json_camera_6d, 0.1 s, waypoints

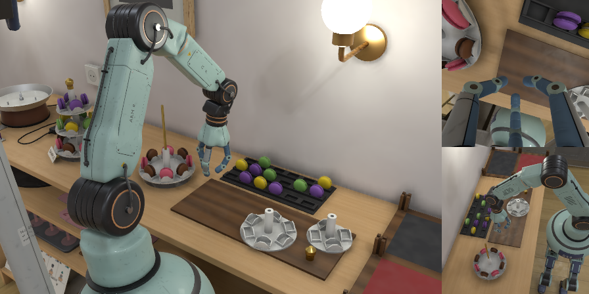R -33 64 1346, -12 89 44, 67 40 -63, 32, tips 0 -24 147, 20 12 147, -21 12 147. Base. Camera 1656, -1 -88 -48
{"arm": {"position": [-0.033, 0.064, 1.346], "rotation": [0.734, -0.217, 0.644, 0.669, 0.399, -0.628], "gripper": 0.032, "thumb": [0.000, -0.024, 0.147], "index": [0.020, 0.012, 0.147], "middle": [-0.021, 0.012, 0.147]}, "base": [0.000, 0.000, 0.000]}

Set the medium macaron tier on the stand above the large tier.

{"arm": {"position": [0.006, 0.079, 1.311], "rotation": [0.753, -0.155, 0.639, 0.631, 0.442, -0.637], "gripper": 0.031, "thumb": [0.000, -0.023, 0.147], "index": [0.020, 0.012, 0.147], "middle": [-0.020, 0.012, 0.147]}, "base": [0.000, 0.000, 0.001]}
